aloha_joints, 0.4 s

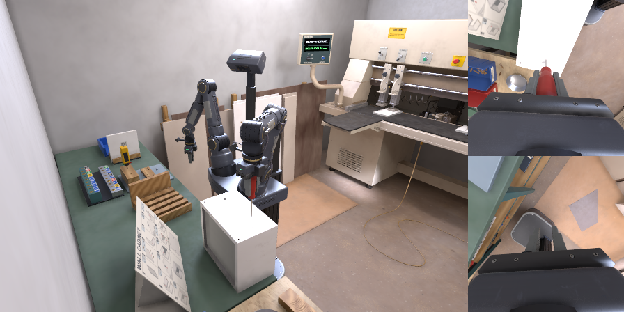R joints 72 0 8 137 -20 26 -3, 154 -419 84, 0 0 -100, -70 -71 0, 24. L joints 20 6 -12 65 -16 97 -117, 345 511 397, 0 1 -100, -99 -16 0, 27. Torso joints 577. Base. Camera 874 1193 946, -50 -75 -43, -83 56 -1
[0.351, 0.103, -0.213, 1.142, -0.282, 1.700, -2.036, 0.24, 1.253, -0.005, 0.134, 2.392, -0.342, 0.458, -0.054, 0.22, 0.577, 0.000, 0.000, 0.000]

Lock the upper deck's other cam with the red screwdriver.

[0.226, 0.026, -0.174, 1.241, -0.323, 1.728, -1.087, 0.00, 1.253, -0.003, 0.133, 2.392, -0.343, 0.456, -0.054, 0.22, 0.577, 0.000, 0.000, 0.000]
